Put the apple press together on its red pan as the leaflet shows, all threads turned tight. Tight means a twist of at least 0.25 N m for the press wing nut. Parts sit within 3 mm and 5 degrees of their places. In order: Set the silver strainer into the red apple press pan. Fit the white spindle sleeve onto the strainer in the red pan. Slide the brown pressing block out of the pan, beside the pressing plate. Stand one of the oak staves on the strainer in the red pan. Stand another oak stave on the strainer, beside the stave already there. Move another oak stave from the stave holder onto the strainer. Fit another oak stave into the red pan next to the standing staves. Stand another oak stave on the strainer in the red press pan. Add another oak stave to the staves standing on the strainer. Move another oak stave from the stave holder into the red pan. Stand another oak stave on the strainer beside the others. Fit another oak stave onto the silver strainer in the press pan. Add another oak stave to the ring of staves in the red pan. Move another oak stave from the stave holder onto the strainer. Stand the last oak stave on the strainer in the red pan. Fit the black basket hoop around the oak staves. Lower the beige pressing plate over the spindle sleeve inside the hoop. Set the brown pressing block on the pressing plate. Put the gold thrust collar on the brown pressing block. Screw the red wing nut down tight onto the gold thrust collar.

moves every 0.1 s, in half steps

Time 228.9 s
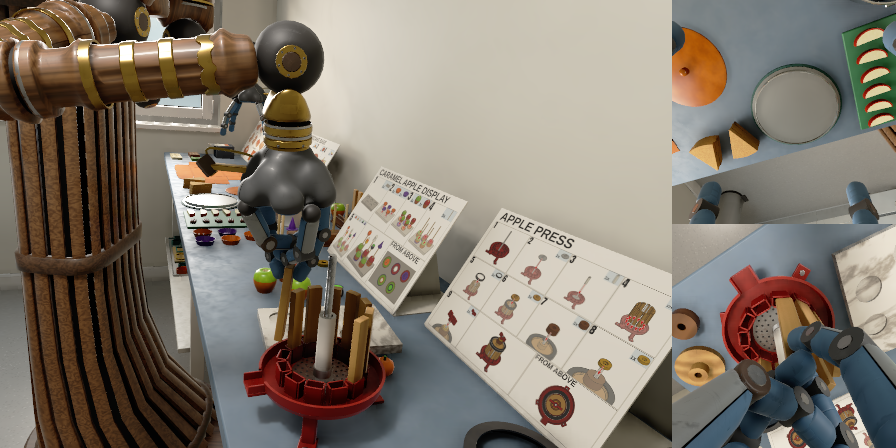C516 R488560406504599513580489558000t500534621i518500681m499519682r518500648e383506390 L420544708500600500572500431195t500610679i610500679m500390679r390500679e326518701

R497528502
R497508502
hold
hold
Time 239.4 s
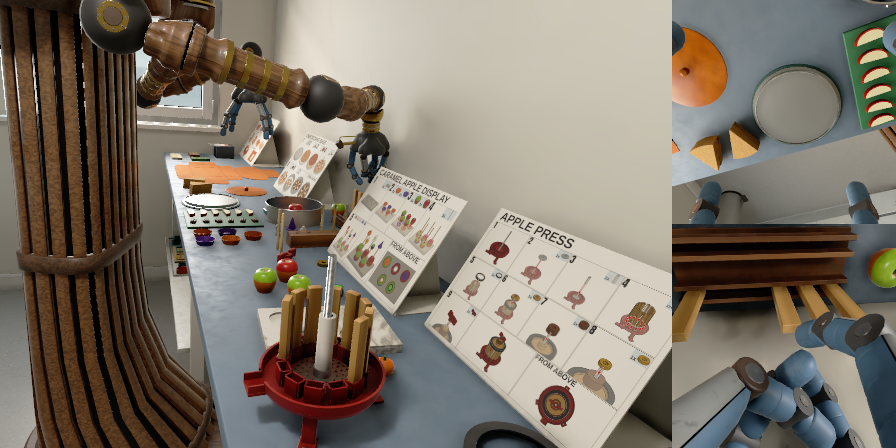C516 R534571650507598520538479590000t500534620i527500679m500527679r518500647e491504539 L420544709500600500572500431195t500610679i610500679m500390679r390500679e325518701

R497504499t500500502
R500516500
R503530501t500500499
R504542500
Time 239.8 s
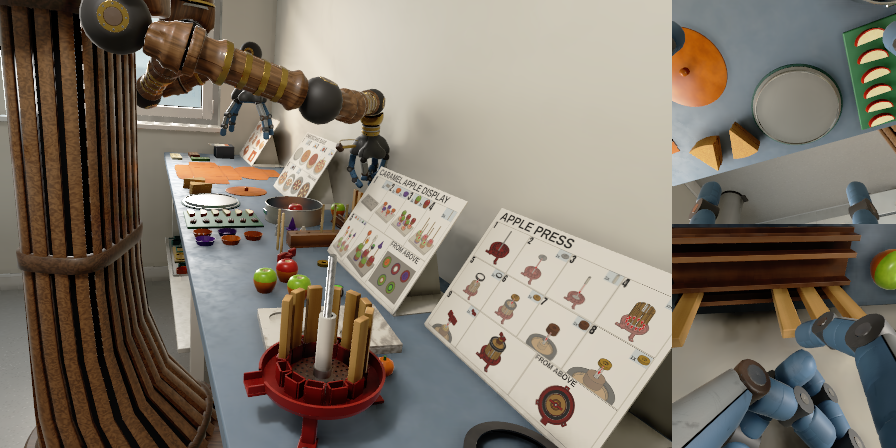C516 R535574651507598520538479590000t500534621i527500679m500527679r518500648e490505540 L420544709500600500572500431195t500610679i610500679m500390679r390500679e325518701

R504544500e490510518
R502538499t500500501
R498528497
R495520496t500500502
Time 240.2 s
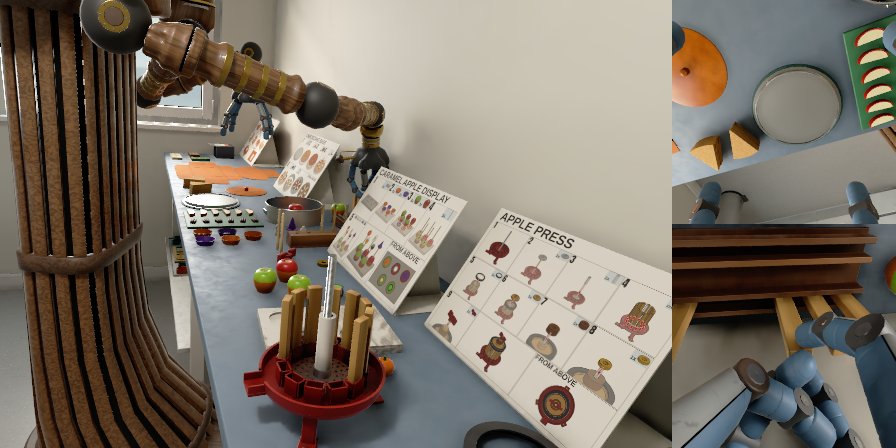C516 R536584651507598519538479590000t500534620i527500679m500527679r518500647e489508541 L420544709500600500572500431195t500610679i610500679m500390679r390500679e325518701

R498510497
hold
hold
R497498499t500499499
